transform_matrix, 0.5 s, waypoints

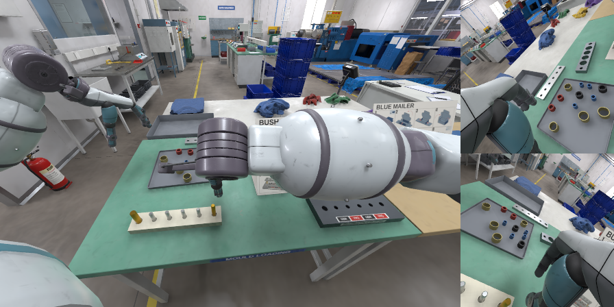R 481 198 1003, 0 0 -100, 90 44 0, 18, tips 22 30 153, 23 84 154, 9 54 93. L 497 568 1081, 0 0 -100, -100 0 0, 119, tips 21 14 152, 30 -130 154, 6 -130 154. Base. Head 26 39. Camera 222 37 1374, 70 33 -64, 43 -90 0
right matrix: -0.438 0.899 0.005 0.481 0.899 0.438 -0.003 0.198 -0.005 0.003 -1.000 1.003; gripper: 0.018; thumb: 0.022 0.030 0.153; index: 0.023 0.084 0.154; middle: 0.009 0.054 0.093
left matrix: 0.000 -1.000 0.000 0.497 -1.000 0.000 0.000 0.568 0.000 0.000 -1.000 1.081; gripper: 0.119; thumb: 0.021 0.014 0.152; index: 0.030 -0.130 0.154; middle: 0.006 -0.130 0.154
base: 0.000 0.000 0.000
head: 0.447 0.689

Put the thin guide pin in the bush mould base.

right matrix: -0.498 0.867 0.007 0.450 0.867 0.498 0.003 0.209 0.000 0.007 -1.000 0.957; gripper: 0.019; index: 0.022 0.085 0.155; middle: 0.008 0.054 0.093
